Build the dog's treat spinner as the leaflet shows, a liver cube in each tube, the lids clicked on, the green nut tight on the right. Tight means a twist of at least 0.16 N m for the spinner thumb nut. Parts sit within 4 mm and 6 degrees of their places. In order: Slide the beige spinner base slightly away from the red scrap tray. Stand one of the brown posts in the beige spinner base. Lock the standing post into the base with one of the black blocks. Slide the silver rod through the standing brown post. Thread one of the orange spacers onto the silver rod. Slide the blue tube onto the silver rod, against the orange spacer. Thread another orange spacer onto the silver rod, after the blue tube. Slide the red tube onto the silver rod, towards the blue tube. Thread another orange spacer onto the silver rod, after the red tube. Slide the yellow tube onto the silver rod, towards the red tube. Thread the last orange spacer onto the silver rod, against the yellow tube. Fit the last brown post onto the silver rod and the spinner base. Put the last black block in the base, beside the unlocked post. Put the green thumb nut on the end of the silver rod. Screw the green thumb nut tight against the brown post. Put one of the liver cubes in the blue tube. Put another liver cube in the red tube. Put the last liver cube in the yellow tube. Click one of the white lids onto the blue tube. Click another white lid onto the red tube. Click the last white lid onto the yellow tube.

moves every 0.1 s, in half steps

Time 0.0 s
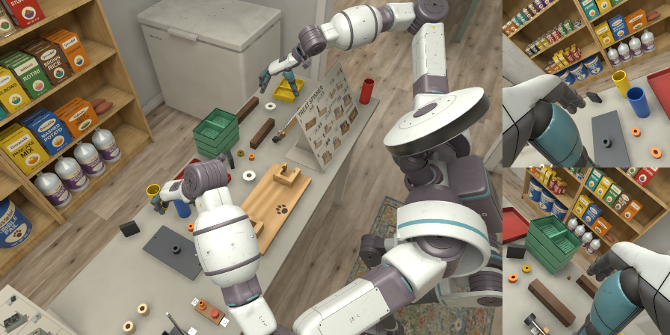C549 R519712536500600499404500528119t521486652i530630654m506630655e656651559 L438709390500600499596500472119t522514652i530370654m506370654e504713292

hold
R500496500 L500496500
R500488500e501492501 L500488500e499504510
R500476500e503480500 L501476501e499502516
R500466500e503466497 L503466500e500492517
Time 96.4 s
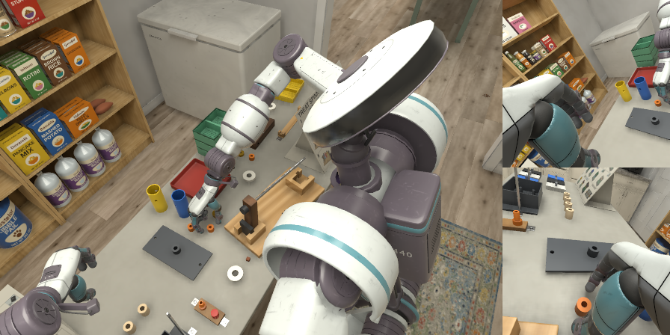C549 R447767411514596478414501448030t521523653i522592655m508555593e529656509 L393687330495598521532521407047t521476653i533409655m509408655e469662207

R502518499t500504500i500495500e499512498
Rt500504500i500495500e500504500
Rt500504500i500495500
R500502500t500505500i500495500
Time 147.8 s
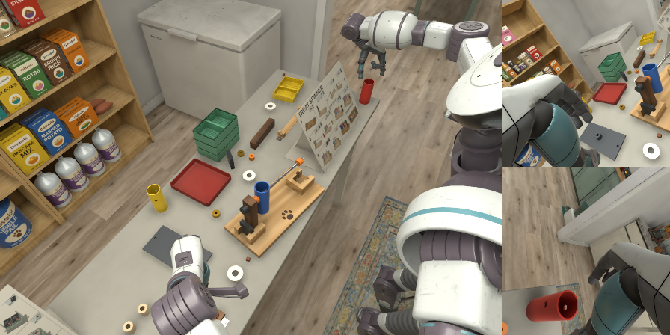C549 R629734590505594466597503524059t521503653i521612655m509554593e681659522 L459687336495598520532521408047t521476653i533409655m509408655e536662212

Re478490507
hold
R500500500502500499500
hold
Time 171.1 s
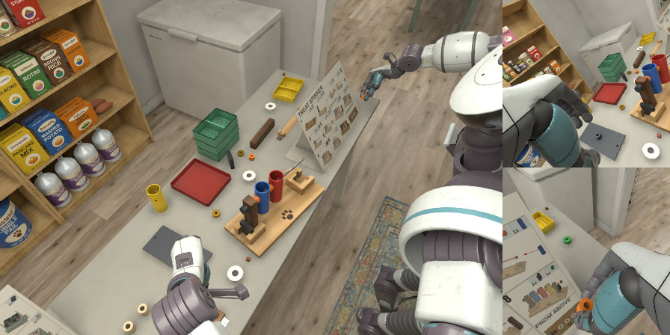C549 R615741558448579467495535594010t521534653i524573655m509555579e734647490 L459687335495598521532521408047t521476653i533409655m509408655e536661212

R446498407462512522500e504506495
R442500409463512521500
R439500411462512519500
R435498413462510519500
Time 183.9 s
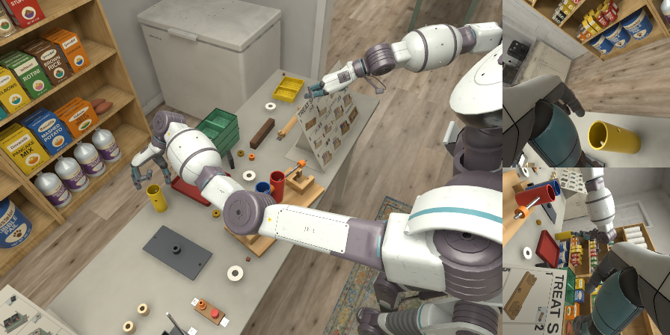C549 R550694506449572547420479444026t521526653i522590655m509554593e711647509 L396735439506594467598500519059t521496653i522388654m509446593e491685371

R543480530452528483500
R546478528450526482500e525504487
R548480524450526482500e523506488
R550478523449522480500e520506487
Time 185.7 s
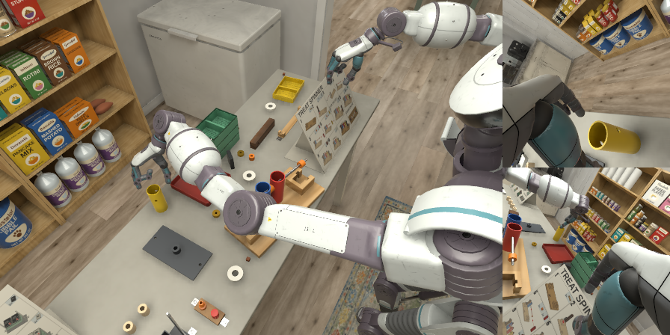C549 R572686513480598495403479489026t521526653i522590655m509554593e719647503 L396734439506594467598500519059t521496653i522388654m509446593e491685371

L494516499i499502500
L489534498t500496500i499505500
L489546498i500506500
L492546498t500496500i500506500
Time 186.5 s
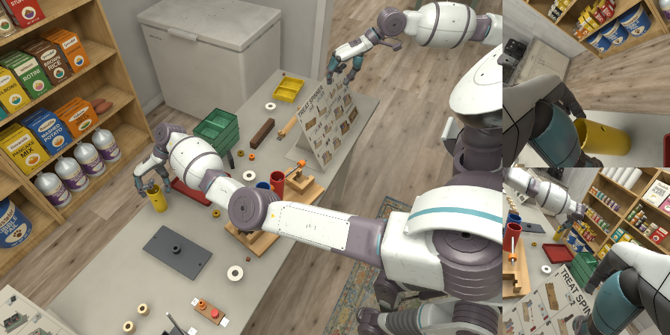C549 R572686513480598495403479489026t521526653i522590655m509554593e719647503 L394747438506594467598500519045t521489653i521400654m509446593e493686375

Lt500496500i500505500
Lt500496500i500505500
Lt500496500i500505500
Lt500496500i500505500
Lt500496500i500505500
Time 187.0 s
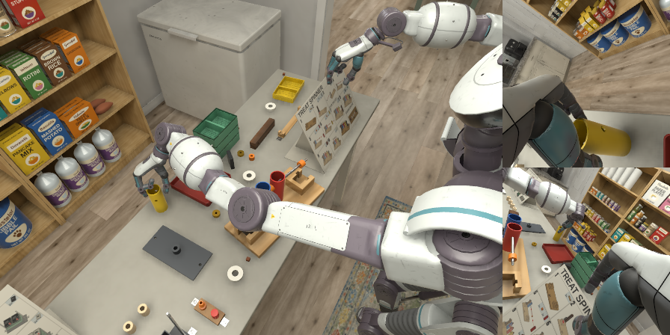C549 R572686513480598495403479489026t521526653i522590655m509554593e719647503 L394747438506594467598500519036t521483653i522407655m509446593e493687374

Lt500496500i500505500
Lt500496500i500505500
Lt500495500i500505500
Lt500495500i500501500
Lt501497500i501503500
Lt501492499i501508498m500500497
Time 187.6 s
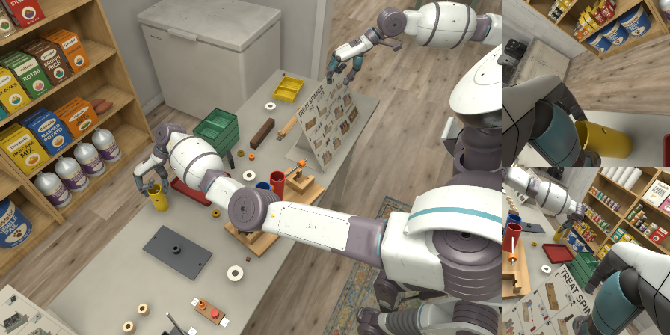C549 R572686513480598495403479489026t521526653i522590655m509554593e719647503 L394747438506594467598500519030t521479653i522411655m509446593e493687374

Lt501488498i502514497m500501496
Lt501487498i502514497
Lt501485497i502515497m500500496
L500496500t501485498m500500496
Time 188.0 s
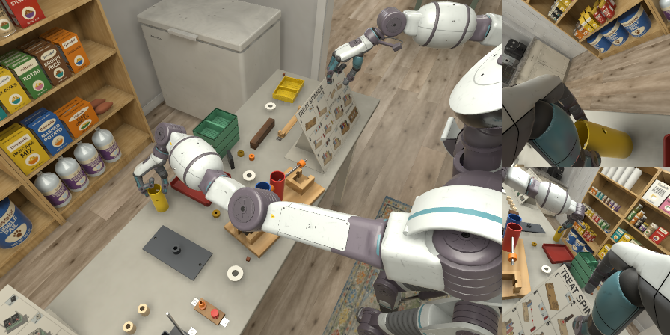C549 R572686513480598495403479489026t521526653i522590655m509554593e719647503 L394747438506594467598500519028t521478653i523413654m509447588e493687374

L499468503498502501500m500500496
L500436507500506504500t501486498m500500496
L504420526502518515500
L514428541504532526500m500500496e480528435
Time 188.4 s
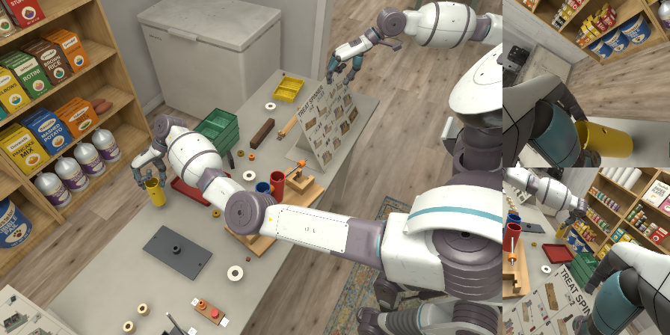C549 R572686513480598495403479489026t521526653i522590655m509554593e719647503 L394737441500594467599505513028t521478653i522413654m509446583e491687370

L523444554505544535500e482540426
L526456557506548536500m500499497
L533472555505550535500
L538474552507550533500
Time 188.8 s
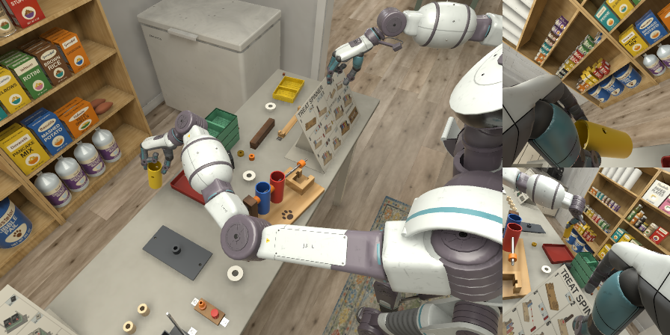C549 R572686513480598495403479489026t521526653i522590655m509554593e719647503 L398727452467591475594529482028t521478653i522413654m509445580e488695356

L543474549507550533500m500499499
L549476547507550533500e490522428
L554476544504552533500
L557480542504552533500
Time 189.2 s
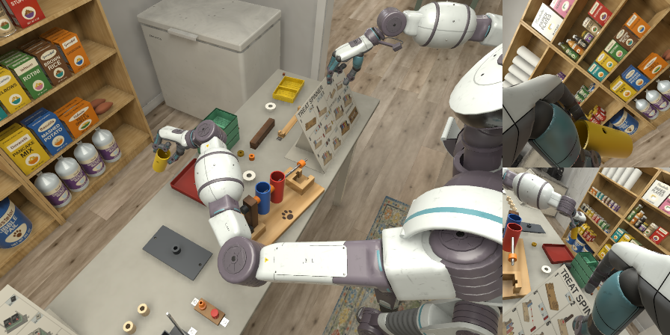C549 R572686513479598495403479489026t521526653i522590655m509554593e719647503 L406721463441581494573550453029t521478653i522413654m509444579e486700342

L562480541503554531500
L567482538502554529500
L572482535502554529500e492498439
L575484533499556529500
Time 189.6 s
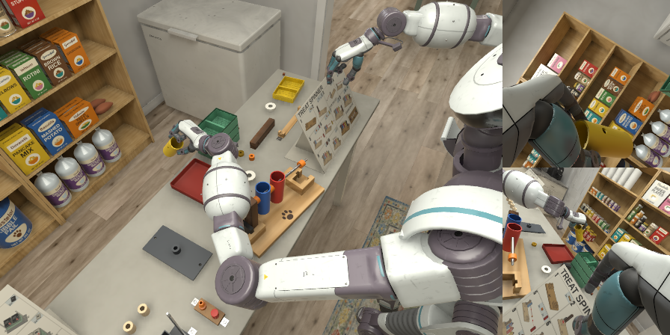C549 R572686513479598495403479489026t521526653i522590655m509554593e719647503 L419716472427566519539563432029t521478653i522413654m509444579e485701329

L576484530499556529500
L579488528497556528500
L584490525495556527500
L586488524494556528500e489478464
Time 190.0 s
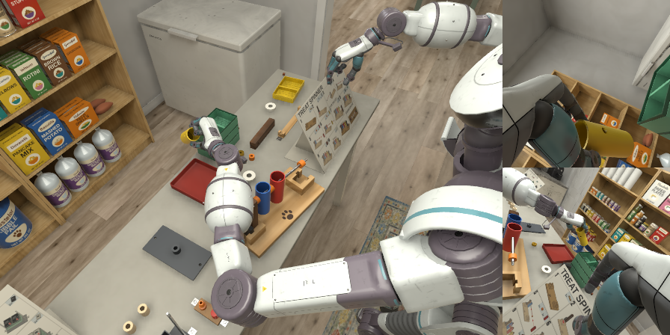C549 R572686513480598495403479489026t521526653i522590655m509554593e719647503 L435712479428552545498564423029t521478653i522413654m509444579e484700320

L588494520493556526500e486474471
L587496518493556526500e486470478
L590502514489558524500e485466484
L590500512489558524500e483458492
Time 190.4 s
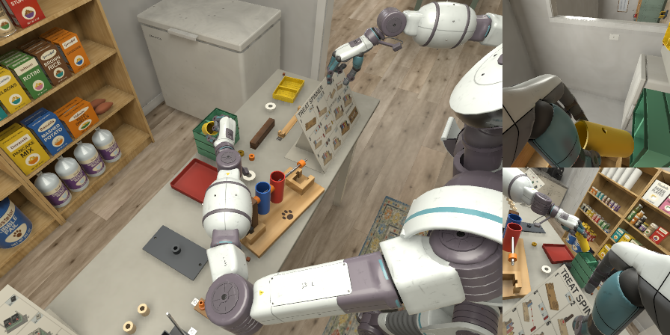C549 R572686513480598495403479489026t521526653i522590655m509554593e719647503 L454711484440543568458555428029t521478653i522413654m509444579e481694315

L592506508488558522500e479452501
L593512505483556522500e478446509
L599510503482560521500
L597510500480560520500
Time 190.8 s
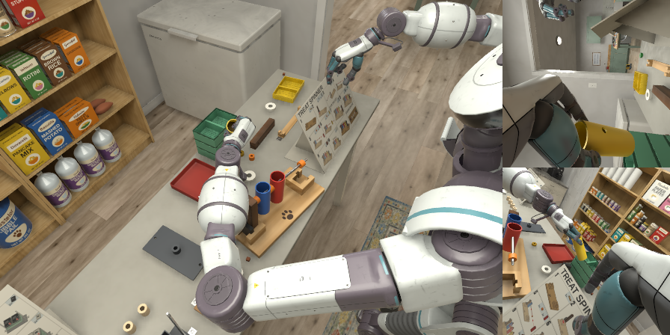C549 R572686513480598495403479489026t521526653i522590655m509554593e719647503 L475712486463543583425539446029t521478653i523413654m509444579e477684316

L589516495478558518500
L588516494476556518500
L589518491473556517500
L588516489471554518500
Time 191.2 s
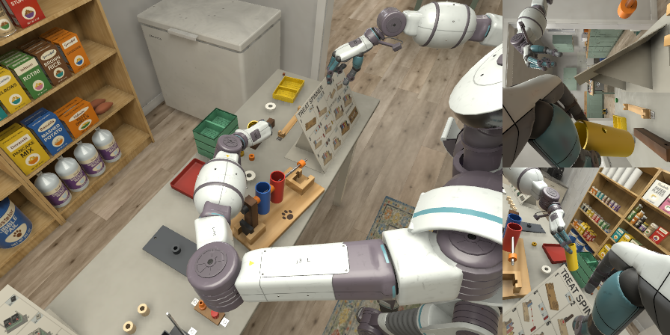C549 R572686513480598495403479489026t521526653i522590655m509554593e719647503 L494716485489552585406522475029t521478653i522413654m509444579e474671325

R501500502 L584518487470552517500
L583516485469552518500
L582516484466552517500
L579512483464550518500
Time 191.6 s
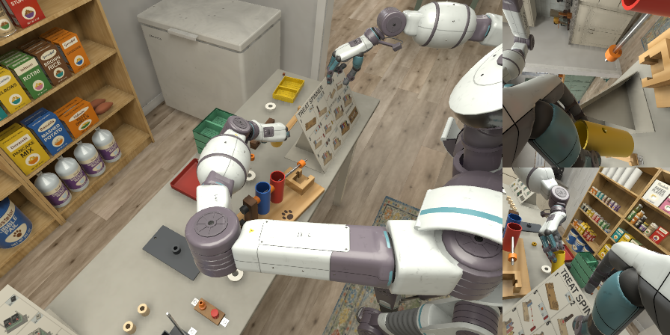C549 R572686513480598495403479489026t521526653i522590655m509554593e719647503 L512720481510568573401508507029t521478653i522413654m509444579e473657339

L578514481462548519500
L578512481462548522500
L581512482462548522500
L584512483463548521500
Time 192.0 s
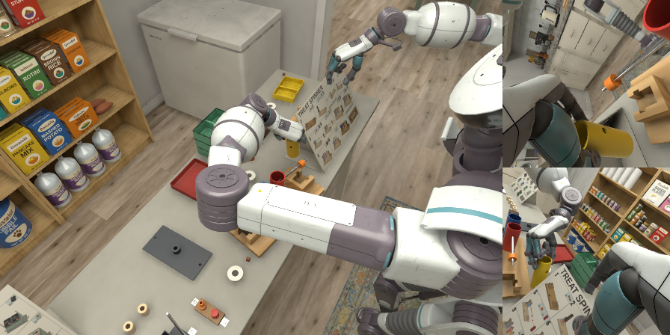C549 R572686513480598495403479489026t521526653i522590655m509554593e719647503 L527723477519583552406500535029t521478653i522413654m509444579e478645360

L587516485466548521500
L587518485470546519500
L560516479476536515500e546474580
L525512472486524509500e524482537
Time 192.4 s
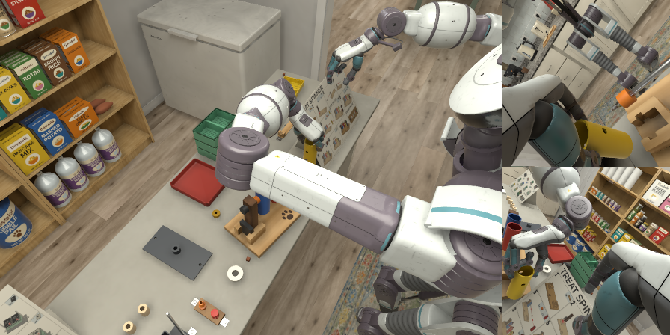C549 R572686513480598495403479489026t521526653i522590655m509554593e719647503 L544727472520594526422499563029t521478653i522413654m509444579e488639380

L502504477495512503500
hold
hold
hold
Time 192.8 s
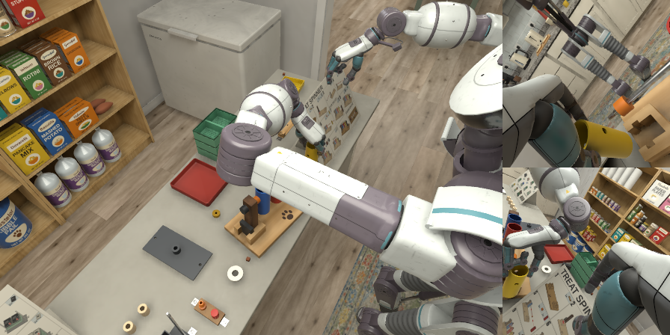C549 R571686513480598496403479489026t521526653i522590655m509554593e719647503 L545728468520596521427500569029t521478653i522413654m509444579e489638380

L502500503498500501500
hold
L497496492
L496494479500504500500
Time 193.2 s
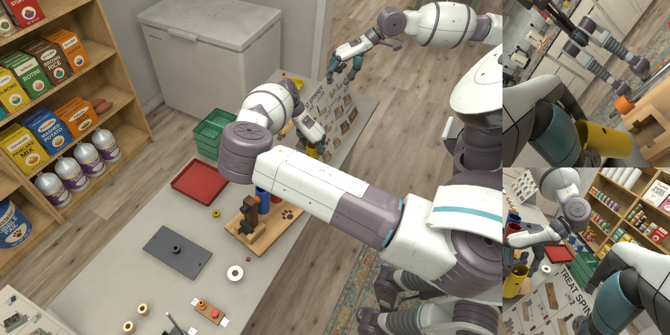C549 R572686513480598495403479489026t521526653i522590655m509554593e719647503 L546728468519596520427500569029t521478653i522413654m509444579e489637381

L492492469499504503500
L491494470499504503500
L485496476
L483500480
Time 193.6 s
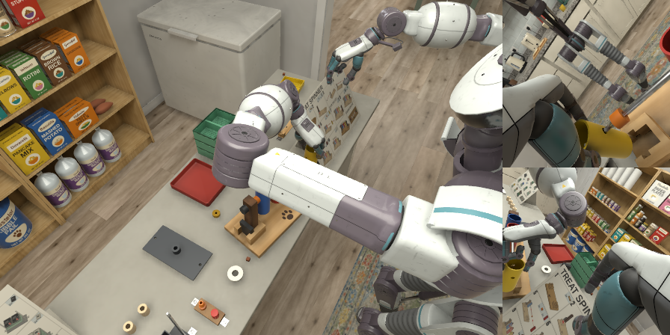C549 R572686513480598495403479489026t521526653i522590655m509554593e719647503 L544727463519596520429499571029t521478653i522413654m509444579e487635376

L481498481
L481498481
L478498481
L481498481
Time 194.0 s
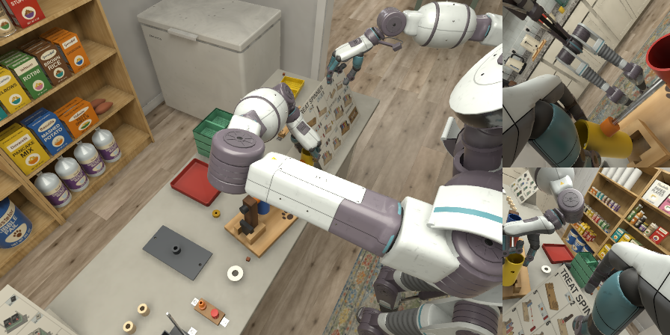C549 R572686513480598495403479489026t521526653i522590655m509554593e719647503 L540726459519596520429499571029t521478653i522413654m509444579e484635372

L481498481
L481498481
L479498482
L481498481
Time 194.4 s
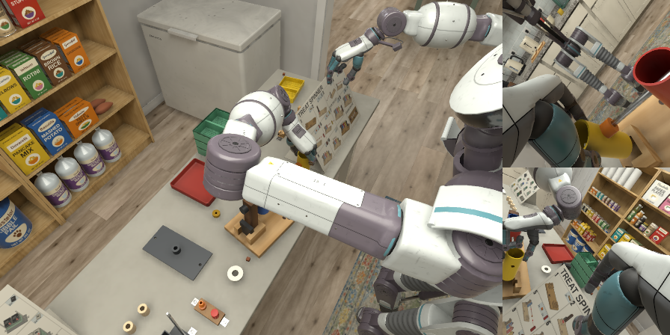C549 R572686513480598495403479489026t521526653i522590655m509554593e719647503 L536726455519596520429499571029t521478653i522413654m509444579e482634368

L480498480
L478498481
L472498475
L464496466e486490464
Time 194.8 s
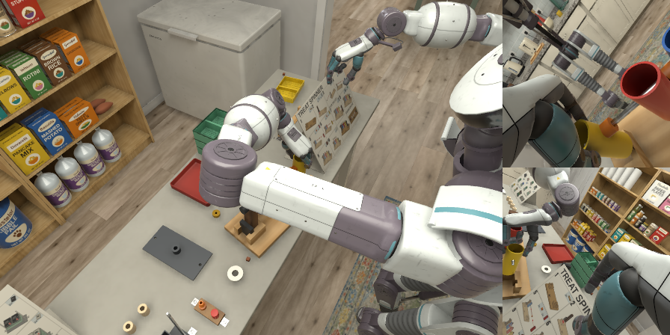C549 R572686513480598495403479489026t521526653i522590655m509554593e719647503 L531726451519596520429499571029t521478653i522413654m509444579e480634363

L457496458e485488457
L458494460e486490459
L469496470e490496469
Le496498486
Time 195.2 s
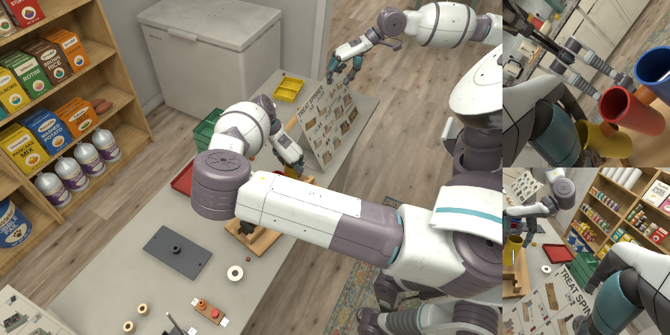C549 R572686513480598495403479489026t521526653i522590655m509554593e719647503 L524725443519596520429499571029t521478653i522413654m509444579e477632354

hold
L501502502
hold
hold
